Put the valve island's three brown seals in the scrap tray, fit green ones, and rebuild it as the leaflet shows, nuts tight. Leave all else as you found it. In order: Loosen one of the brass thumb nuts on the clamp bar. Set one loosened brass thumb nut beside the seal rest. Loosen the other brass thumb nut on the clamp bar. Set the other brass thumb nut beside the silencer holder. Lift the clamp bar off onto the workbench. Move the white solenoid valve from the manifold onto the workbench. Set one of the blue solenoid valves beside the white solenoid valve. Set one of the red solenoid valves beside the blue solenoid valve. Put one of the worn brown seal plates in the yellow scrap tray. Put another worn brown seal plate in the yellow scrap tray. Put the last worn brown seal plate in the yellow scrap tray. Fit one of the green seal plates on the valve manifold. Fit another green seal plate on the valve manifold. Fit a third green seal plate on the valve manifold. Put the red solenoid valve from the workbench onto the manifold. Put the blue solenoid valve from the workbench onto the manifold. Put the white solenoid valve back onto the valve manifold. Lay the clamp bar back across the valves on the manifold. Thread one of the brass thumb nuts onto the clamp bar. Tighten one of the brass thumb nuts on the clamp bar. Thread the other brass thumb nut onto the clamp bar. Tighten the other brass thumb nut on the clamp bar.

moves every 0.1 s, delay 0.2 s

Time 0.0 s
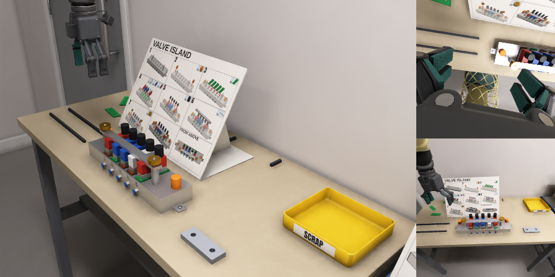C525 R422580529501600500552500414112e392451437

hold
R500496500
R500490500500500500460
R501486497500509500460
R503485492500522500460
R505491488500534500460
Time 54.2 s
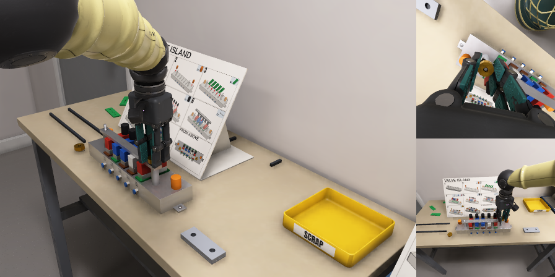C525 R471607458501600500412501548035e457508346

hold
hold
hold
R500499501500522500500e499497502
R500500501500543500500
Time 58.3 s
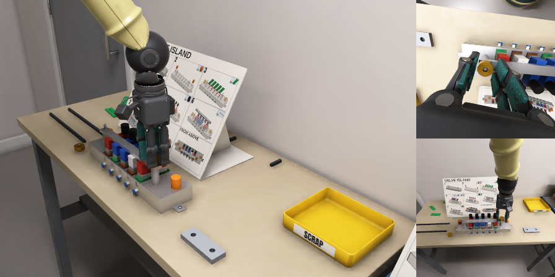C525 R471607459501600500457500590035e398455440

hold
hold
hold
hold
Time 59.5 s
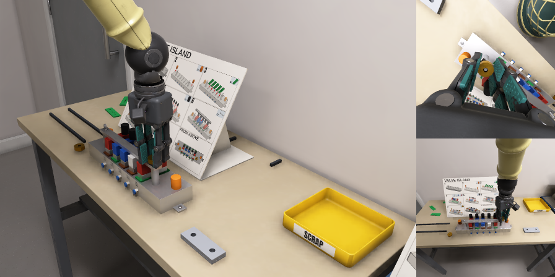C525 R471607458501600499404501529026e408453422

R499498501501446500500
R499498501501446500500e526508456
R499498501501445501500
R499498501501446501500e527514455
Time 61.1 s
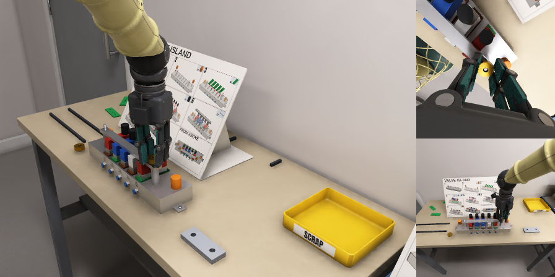C525 R471607458500600500599500483026e446483361

R500496501500446499500e511523482
R500496501500446500500e510523483
R500496501501446500500e508521485
R500496500501446500500e507518487
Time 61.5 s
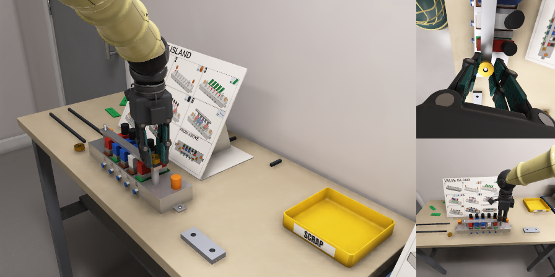C525 R471607458501600499580500560026e451493354

R500496500500446500500e507517488
R500496500500447499500e506516490
R500496500501448499500e505515491
R500496500500448500500e505514492
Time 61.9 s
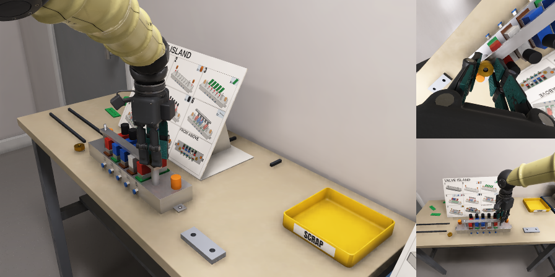C525 R471607458500600499511501599026e454501349

R501496500500448500500e504513493
R501496500500449499500e503512493
R501496500500449499514e504513494
R501496500500464500509e502507495
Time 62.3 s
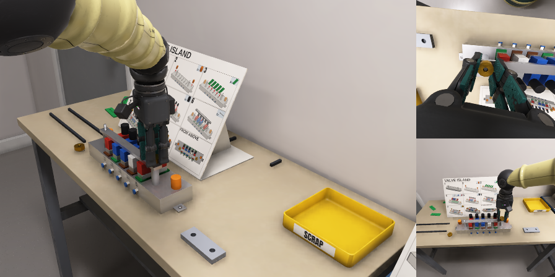C525 R471607458500600500438500578026e456507347

R500497500500485500500e500501498
R498500501500497500500
hold
hold
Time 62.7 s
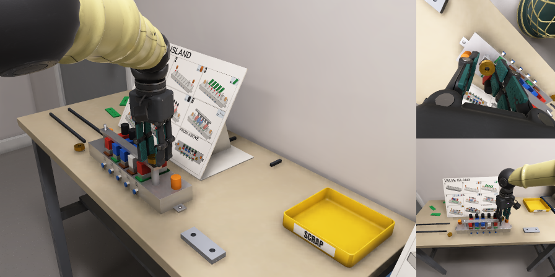C525 R471606458500600500411500546035e457509345

hold
hold
R499499500500522500500
R500499500500543500500e496489504
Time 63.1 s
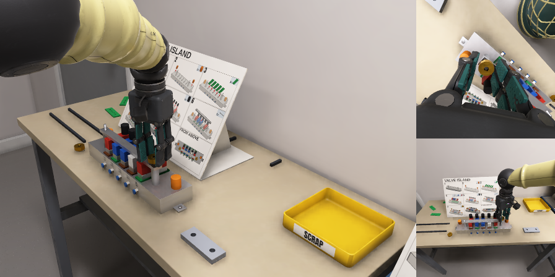C525 R471607458500600500411500546035e457509345

R499499501500550500500
R499500500500551500500e496488505
R500500500500552500500
R500500501500552500500e495486507
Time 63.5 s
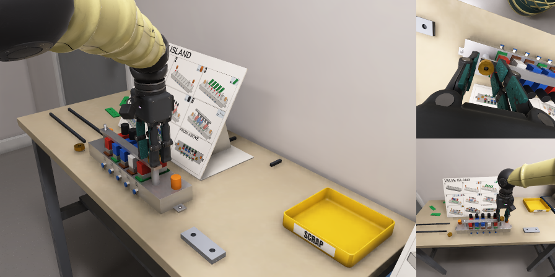C525 R471606458501600500453500588035e455504348

R499499501500552500500
R499499501500553500500e494485508
R499499500500554501500
R500500500500554501500
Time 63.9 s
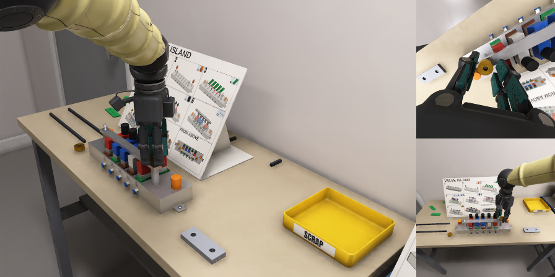C525 R471606458501600500529500596035e453497351

R500500500500554500500e491480513
R499499501500554500500
R499499501500554500500e489478515
R500500500500554500500
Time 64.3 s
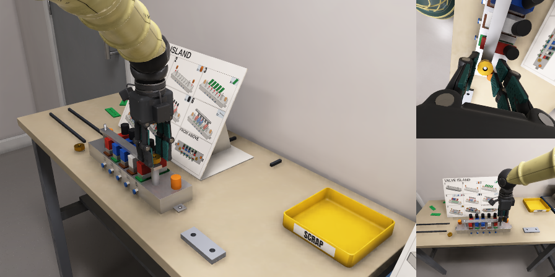C525 R471607458500600500590500544035e449489356

R500500500500554500500e487477519
R499499501500554501500
R499499501500554501500e484475524
R499500500499554500500
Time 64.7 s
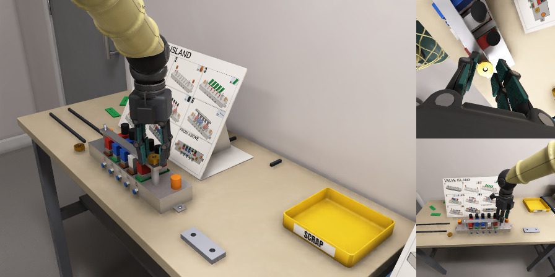C525 R471607458500600500594500465035e443478364

R499500500499554500500e480475529
R499499501500554500500
R500499500500554500500e479477531
R500500500500554501500
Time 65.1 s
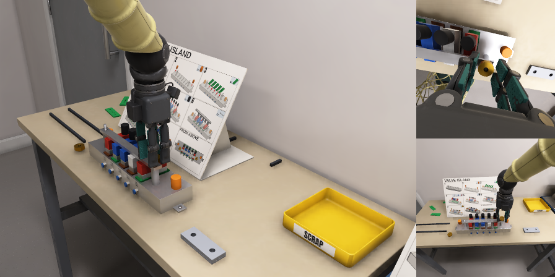C525 R471607459500600500538500408035e435467377

R499500500500554501500
R499500500500554500500e475482539
R500499500499554500500
R500500500499554500500e477487539
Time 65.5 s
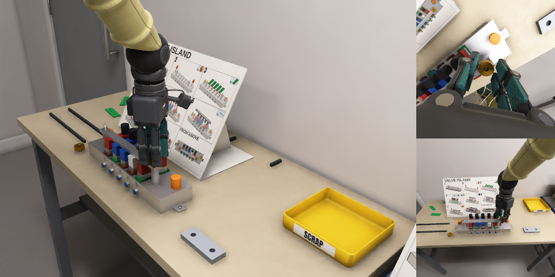C525 R471607458500600500459500409035e425458393

R500500501500554500500
R499500500500554500500
R499500500500554500500e477494538
R499500500500553500500
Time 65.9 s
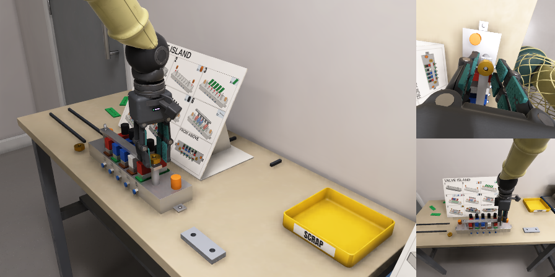C525 R471606458501600500405501468035e415454411

R500500500500553500500
R500500500499553501500e478501538
R500500500499553501500
R500500500500553500500e479504537
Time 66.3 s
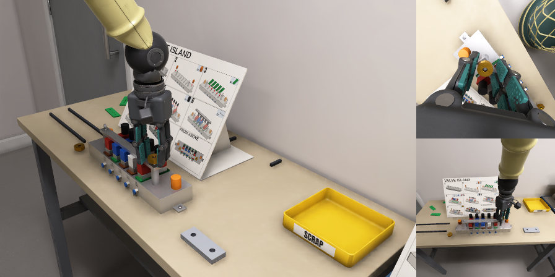C525 R471606458501600500412501547035e405453427

R500500500500538500500
R500500500500516500500
hold
R500500499500499500465
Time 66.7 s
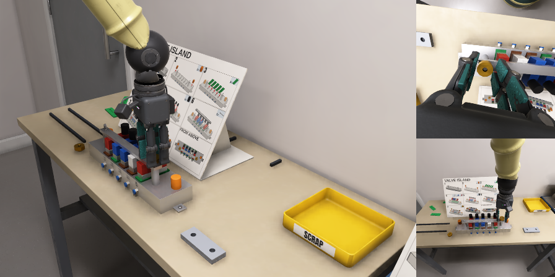C525 R471606459500600500458500591035e399454438

hold
hold
hold
hold
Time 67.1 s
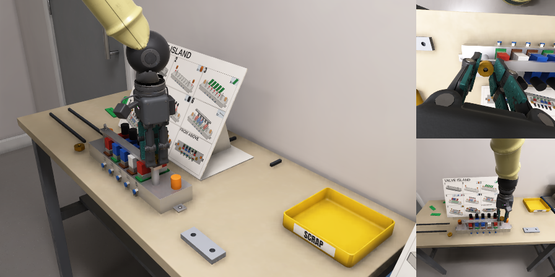C525 R471606458500600500458500591027e399454438

hold
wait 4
R499499500500477500500
R499499500500455499500e518495467
R500499500500447500500
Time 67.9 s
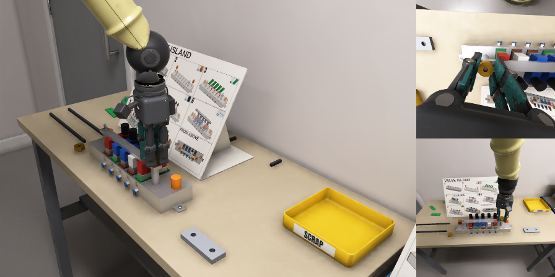C525 R471606458500600500454500589026e401454436

R500499500501446500500
R499499500501445500500e525500456
R499499500501445500500
R499499500501446501500e525505456
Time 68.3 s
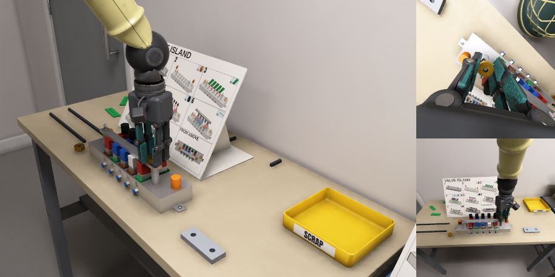C525 R471606458501600499404501529026e409453419

R499499500501446501500
R499498500501446500500e526510456
R499498500500446500500
R500498500500446500500e526515457
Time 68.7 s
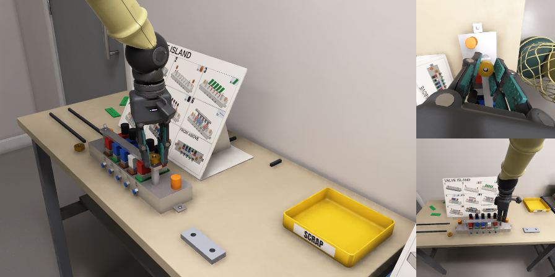C525 R471607458501600500414501450026e419455402

R500498500501446501500
R500498500501446501500
R500498500501446500500e524522460
R500498501501446500500
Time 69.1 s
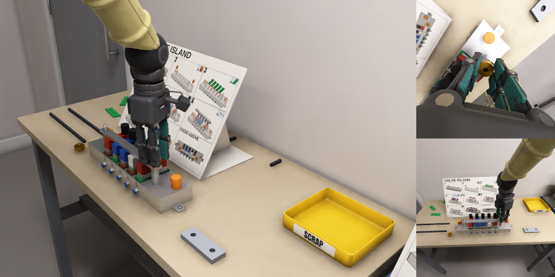C525 R471607458501600500478500403026e430462385

R500497500501446500500e523526463
R500497500501446500500
R500497500501446500500e520527468
R500497500501446500500e519528470
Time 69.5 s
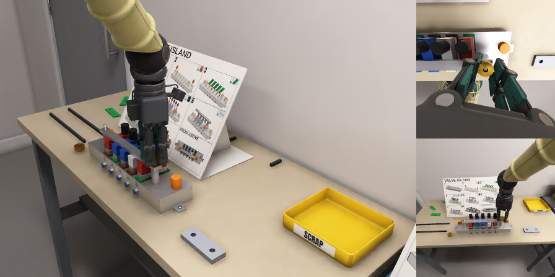C525 R471607458500600500556500417026e439473370

R500497500500446500500
R500497500500446500500e515526477
R500497500501446500500
R500497500501447500500e511523481
